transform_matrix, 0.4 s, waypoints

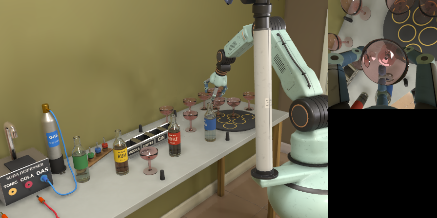R 649 131 190, 39 13 -91, -71 -59 -39, 57, tips 0 -45 146, 35 21 147, -22 12 147. Base. Camera -996 697 776, 92 -16 -35, -19 -98 -6
matrix: 0.584 -0.710 0.394 0.649 -0.800 -0.585 0.132 0.131 0.137 -0.393 -0.909 0.190; gripper: 0.057; thumb: 0.000 -0.045 0.146; index: 0.035 0.021 0.147; middle: -0.022 0.012 0.147
base: 0.000 0.000 0.000

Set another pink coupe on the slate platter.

matrix: 0.497 -0.764 0.412 0.683 -0.855 -0.512 0.083 0.070 0.147 -0.393 -0.908 0.135; gripper: 0.043; thumb: 0.000 -0.042 0.145; index: 0.030 0.018 0.146; middle: -0.018 0.009 0.145
